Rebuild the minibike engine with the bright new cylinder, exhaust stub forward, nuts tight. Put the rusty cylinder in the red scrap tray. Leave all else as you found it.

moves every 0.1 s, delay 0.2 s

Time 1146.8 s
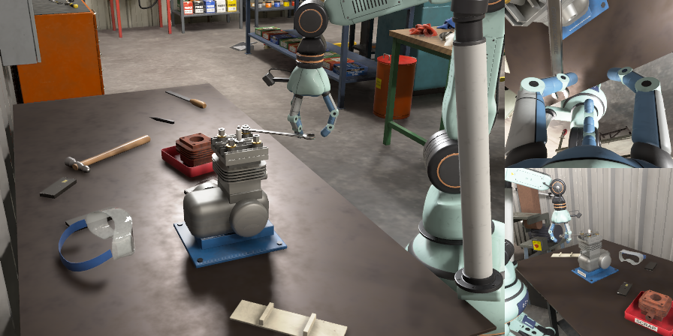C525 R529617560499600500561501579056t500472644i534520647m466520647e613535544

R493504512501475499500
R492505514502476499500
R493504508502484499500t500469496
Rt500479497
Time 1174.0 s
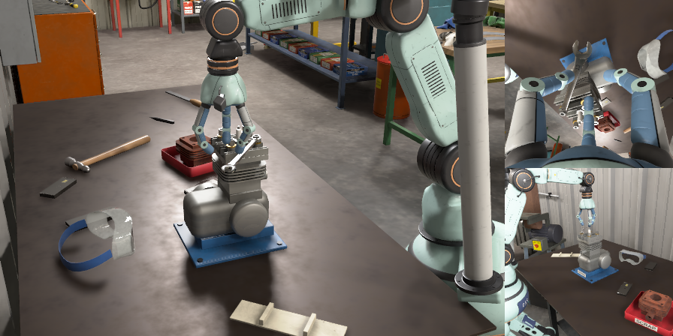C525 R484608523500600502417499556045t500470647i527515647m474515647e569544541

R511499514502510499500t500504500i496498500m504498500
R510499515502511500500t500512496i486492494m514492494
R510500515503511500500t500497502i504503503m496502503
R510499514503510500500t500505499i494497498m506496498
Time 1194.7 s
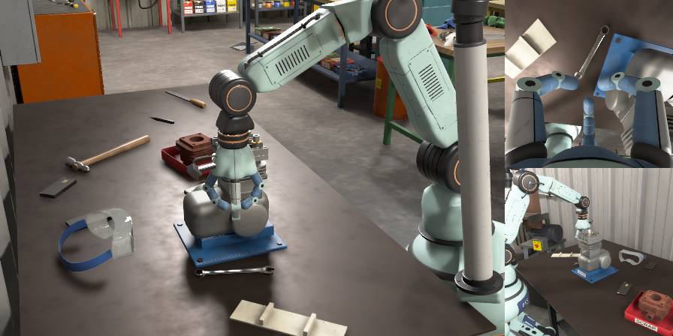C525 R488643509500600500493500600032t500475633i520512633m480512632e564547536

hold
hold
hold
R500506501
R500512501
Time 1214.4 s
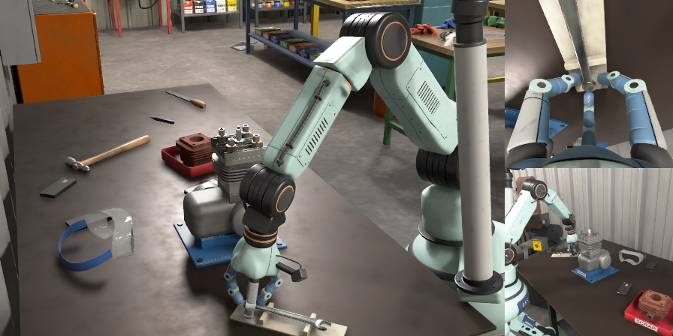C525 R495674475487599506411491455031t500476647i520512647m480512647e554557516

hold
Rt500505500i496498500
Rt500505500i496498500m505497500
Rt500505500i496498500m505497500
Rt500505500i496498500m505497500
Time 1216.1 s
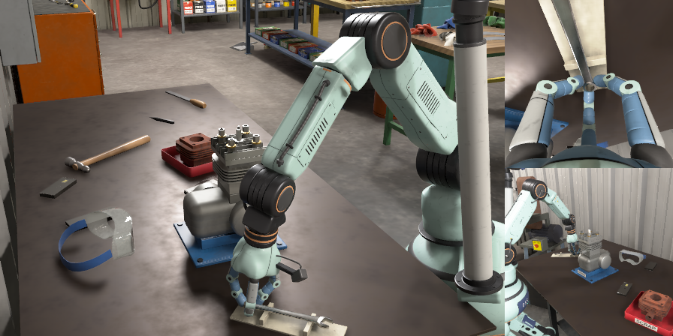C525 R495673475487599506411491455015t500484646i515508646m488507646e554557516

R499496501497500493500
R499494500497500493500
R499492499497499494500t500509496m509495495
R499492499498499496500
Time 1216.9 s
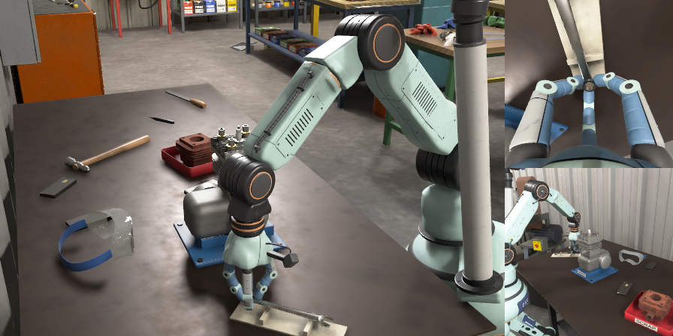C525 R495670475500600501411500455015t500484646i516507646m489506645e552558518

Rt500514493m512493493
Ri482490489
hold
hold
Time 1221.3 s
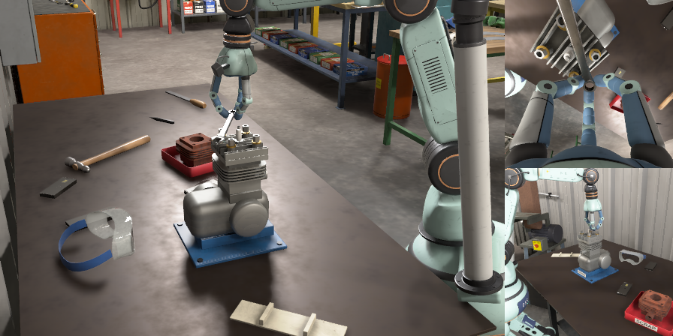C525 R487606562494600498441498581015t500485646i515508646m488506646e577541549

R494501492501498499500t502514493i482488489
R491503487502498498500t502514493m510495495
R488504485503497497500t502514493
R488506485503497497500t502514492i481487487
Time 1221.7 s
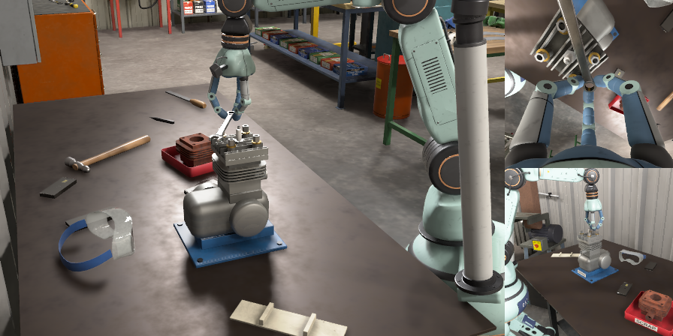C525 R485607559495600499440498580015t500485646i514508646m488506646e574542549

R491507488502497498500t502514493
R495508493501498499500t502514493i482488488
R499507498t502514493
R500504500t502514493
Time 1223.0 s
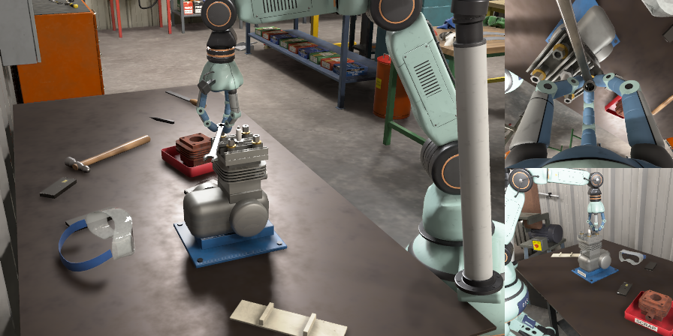C525 R481611553499600503436497577015t500484646i515508646m488507646e568545547

Rt502514493
R500500501t502514493
Rt502514492i481487487
R500500502t502514492
Rt502514493
R500501501t502514493i482488488
R500501501t502514493
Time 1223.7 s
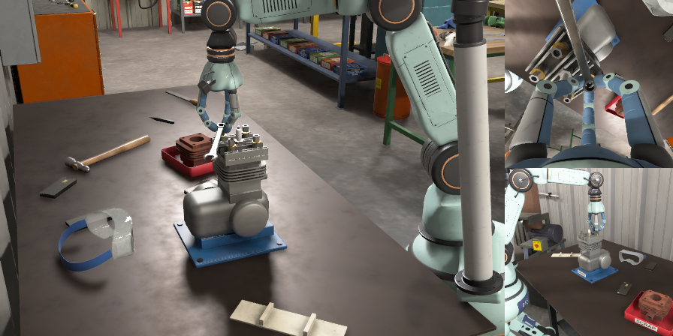C525 R481611554499600503436497577015t500485646i515508646m488507646e568545548

R500501501t502514493
Rt502514493
R500500501t502514493
R500501501t502514492i481487487
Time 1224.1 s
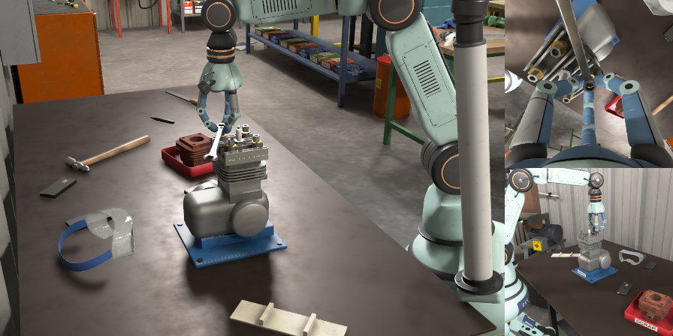C525 R481612554499600503436497577015t500484646i515508646m488507646e568545548

R500501501499500500500t502514493
R500501501497500500500t502514493i482488488
R500501501495500500500t502514493
R500500501494500501500t502514493
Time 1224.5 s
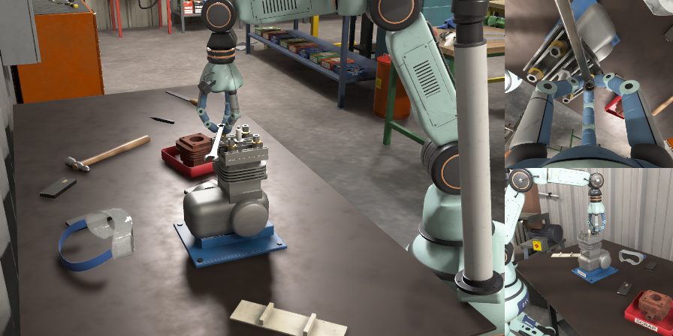C525 R481612555499600502436498577015t500484646i515508646m489506646e568545548

R500500501494500501500t502514493
R500501501495500500500t502514492
Rt502514493
R500501500500500500500t502514493
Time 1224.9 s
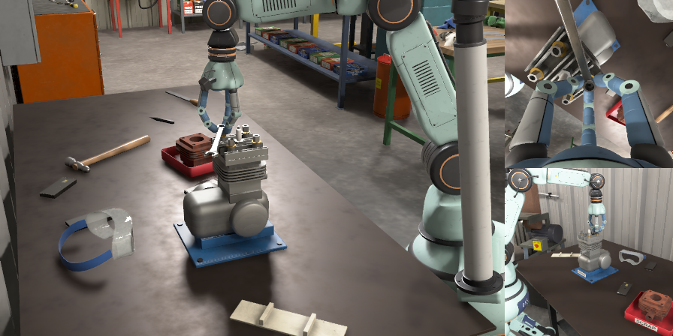C525 R481612555498600494436503577015t500484646i515508646m489506646e568545549

Rt502514492
Rt502514493
Rt502514493
Rt502514493
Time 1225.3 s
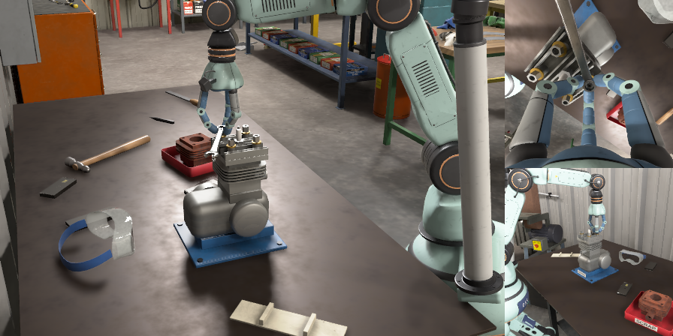C525 R481613555498600494436504577015t500484646i515508646m489506646e568545549

Rt502514493
Rt502514493
R500500500t502514493
R500503500t502514493
R500505500499500500500t502514493
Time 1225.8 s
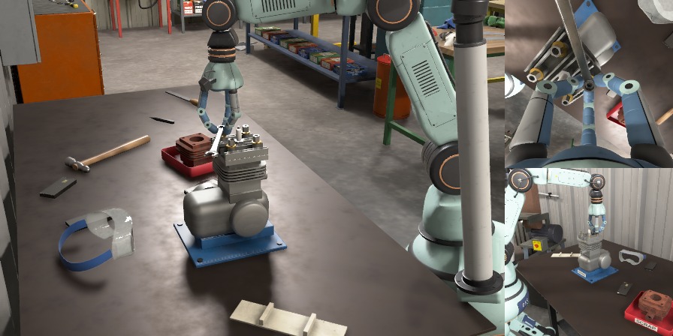C525 R481613555498600494436504577015t500484646i515508646m489506646e568545549

Rt502514493m508495496
R500501500t502514493
Rt502514492
Rt502514492i481487487
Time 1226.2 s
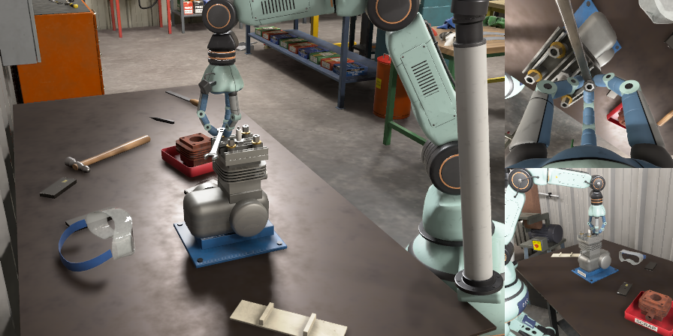C525 R481614555498600493436504577015t500484646i515508646m489506646e568545549

Rt501511495i486490491m506497497
Rt500504498i495497497m502499499
Rt500499500i501501500m499500500
Rt500497500i503502500m497502500
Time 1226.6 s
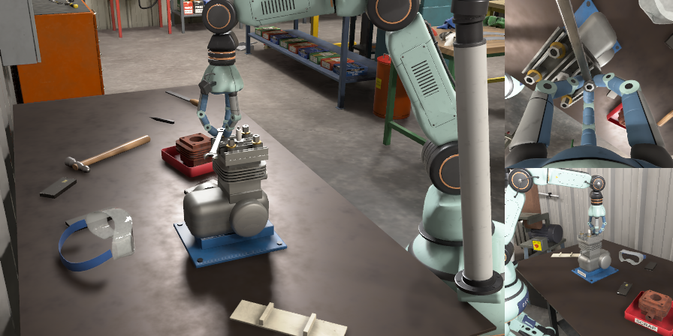C525 R481614555498600493436504577015t500484646i515508646m488506646e568545549

Rt500496500i503502500m496502500
Rm497502500
Ri501500500
Rm497502500
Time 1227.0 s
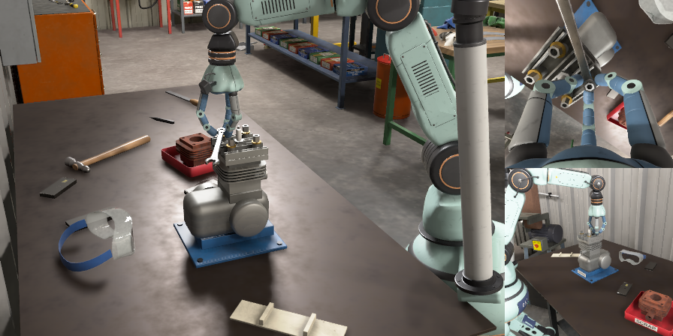C525 R481614555498600493436504577021t500481646i518509646m486508646e568545549

Rt500499500i500501500
Rm497502500
hold
Rm499501501
hold
R500499500
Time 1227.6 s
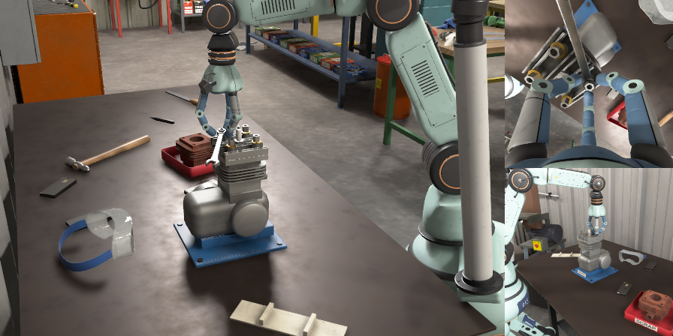C525 R481614555498600493436504577027t500479646i519511646m481511646e568545549

R500492500
R500486499500499500500t500493501i506503501m495503500
R499485493501494501500t500482501i516509501m484509500
R497488486501489501500t500483500i515509500m485509500
R496494482501487500500
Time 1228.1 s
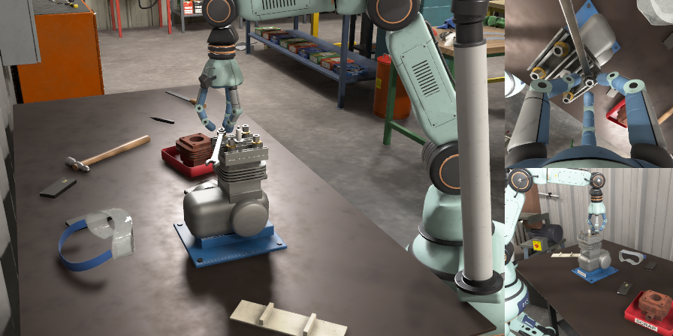C525 R481609553498600493433503574039t500472647i523513647m477513647e568545549

R496499480502485500500
R496501479502484501500
R497501479502484501500
R497501480502484500500
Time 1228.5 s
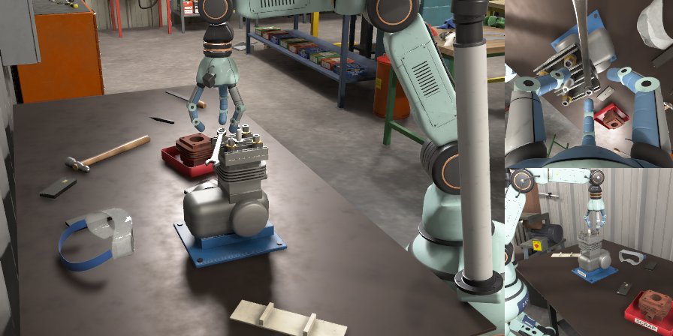C525 R479608545498600496418501558063t500461646i534520646m466520647e567545547

R496501479501484500500
R495501479501484500500
R496500479502484500500
R497500479502484500500
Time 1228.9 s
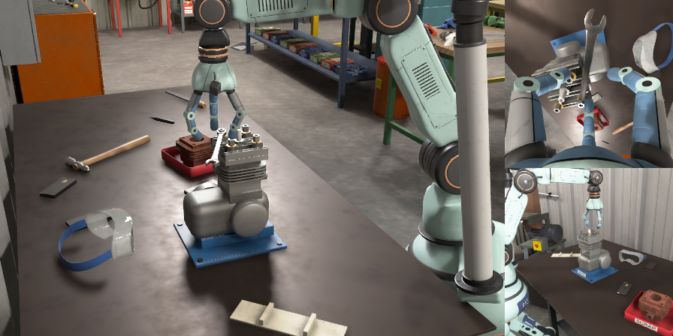C525 R477608536499600498407500536064t500461646i534520646m465520647e564547544

R497502479501484500500
R497508482501486500500
R497514486501489500500
R498517492500494500500
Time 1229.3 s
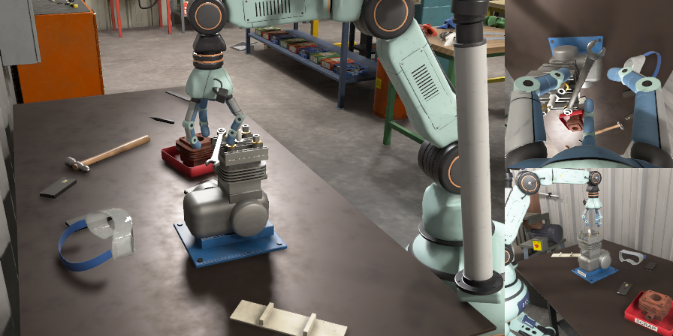C525 R475610527499600501401499514064t500461646i534520646m465520647e562548541

R499516498
R500510501
R501503500500500500500
R501500500
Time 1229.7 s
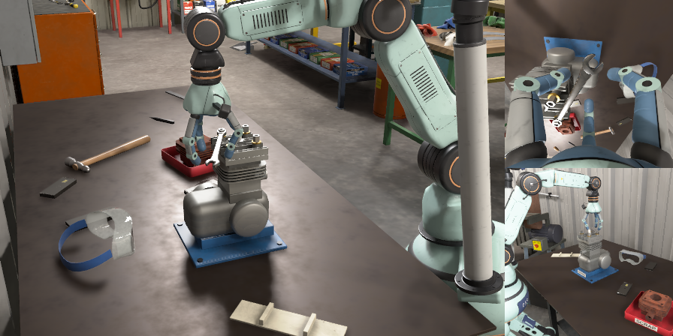C525 R475616525500600501400499508064t500461646i534520646m465520647e561549540

R500500500
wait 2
R493500502500508500500
R485500504500516500500
R478500507500521500500
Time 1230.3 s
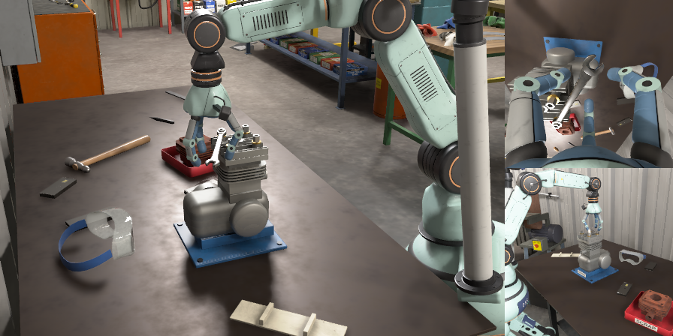C525 R475616525500600501400500508064t500461646i534520646m465520647e561549540

R475500510500525500500
R474501515500529500500
R473501520500532501500
R474500525500535501500
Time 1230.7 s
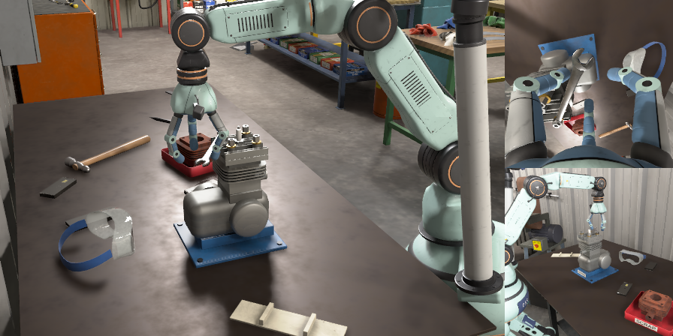C525 R465616529500600501409500542064t500460646i534520646m465520647e550556540

R476500530500537500500
R480501534500538500500t500501500
R483502538501540501500
R489502540501540501500t500507500
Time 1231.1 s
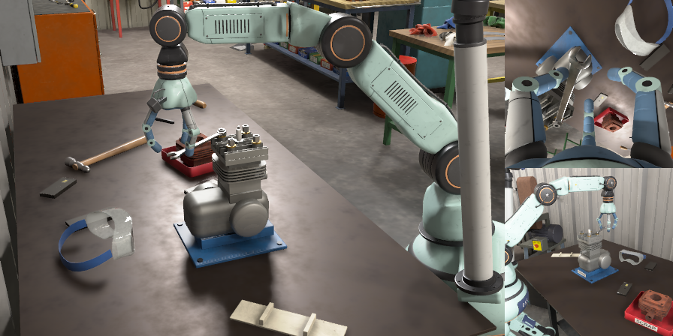C525 R455616540500600500444500583067t500455647i534520646m465520647e540565543

R494502542501540500500t500509499
R501501542501539500500t500511499
R506502541501538500500t500513499
R511501539501537500500t500515498
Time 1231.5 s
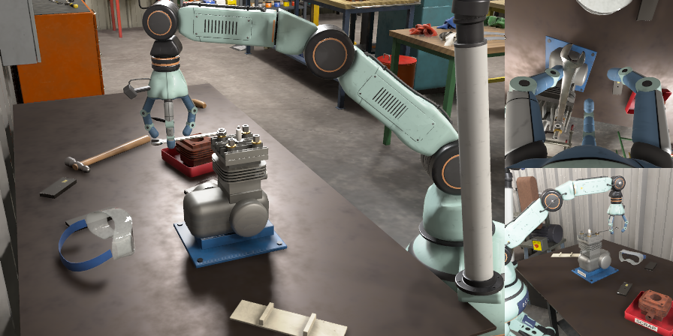C525 R452616555500600500494500600069t500453647i534520646m465520647e537569548

R515501536501535500500t500516498
R518501531501531500500t500518497
R519501527501528500500t500519497
R518501523501524500500t500520497
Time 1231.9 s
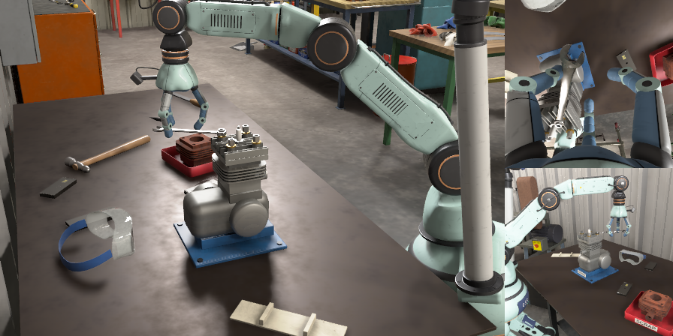C525 R456616569500600499546501589069t500452647i534520646m465520647e541565555

R516501519501519500500t500521496
R511501513501512499500t500523496
Rt500524495
Rt500524495
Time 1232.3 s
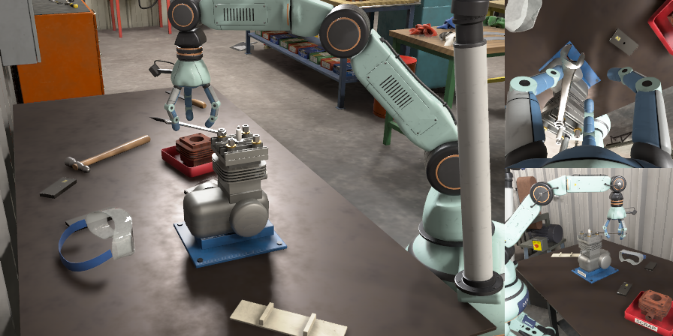C525 R463616577498600500574501567069t500453647i534520646m465520647e548559557

R504501506t500524495
hold
Rt500523494
Rt500523494
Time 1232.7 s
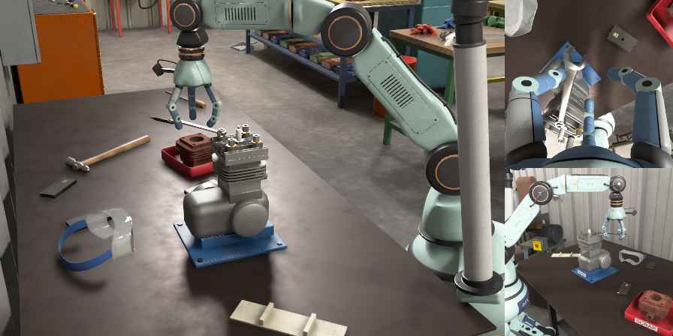C525 R463616577499600500576501565066t500457647i534520646m465520647e548559557

R505500507501501500500
R511500510501508500500
R516500513500514499500
R514500511500511499500
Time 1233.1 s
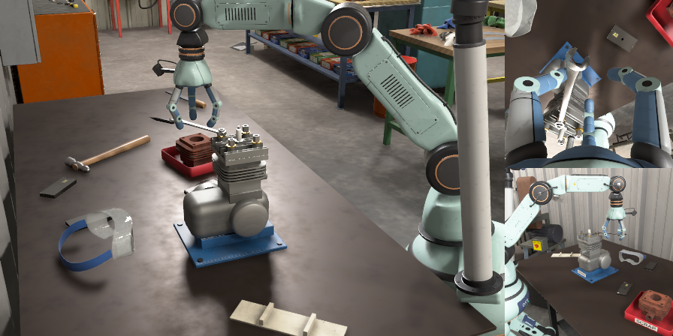C525 R464616578499600500578501563064t500460647i534520646m465520647e550558557

hold
R506500506t500522494
hold
R507500507501501500500
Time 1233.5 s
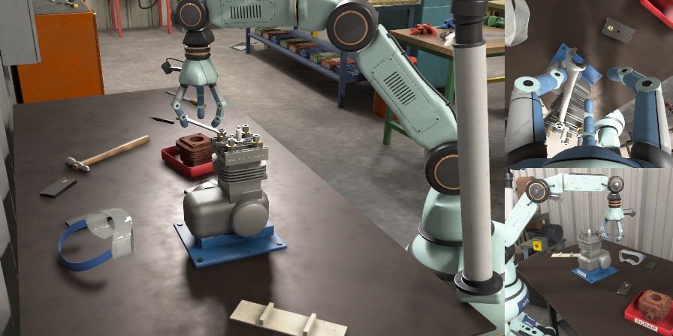C525 R466616579499600500585501553064t500460647i534520646m465520647e551557557

R513500509501508500500
R518499511500514500500
R516499510500510499500
R510500507500504499500
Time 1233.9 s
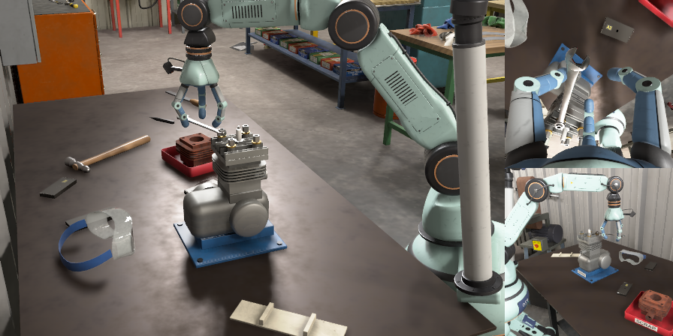C525 R468616580499600501587501549064t500460647i534520646m465520647e553555557

Rt500522493
hold
R507499505501502500500
R514499507500508500500
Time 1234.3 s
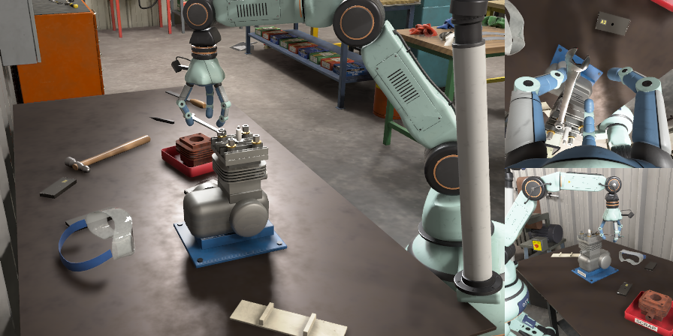C525 R470616581499600500591501541064t500460647i534520646m465520647e555554557

R520500509500513499500
R517499508500511499500
R511499506
hold
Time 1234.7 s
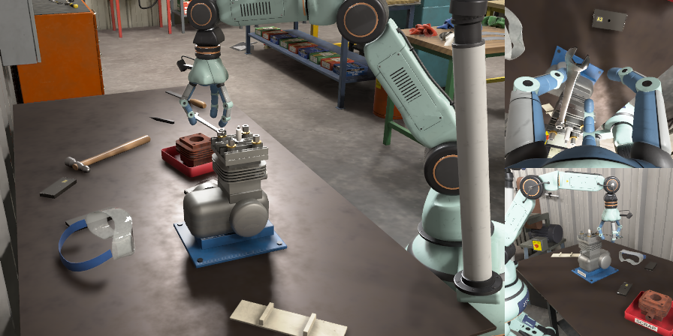C525 R474616582499600500595501530064t500460646i534520646m465520647e558552557

hold
R516499506500508500500
R522499506500515500500
R519499506500511500500t500523494
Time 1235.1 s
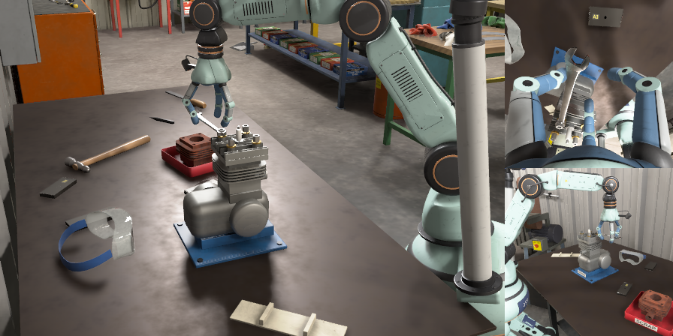C525 R474616582499600500596501527064t500460646i534520646m465520647e559551557

hold
Rt500527493
R510499505501501499500
Rt500528492
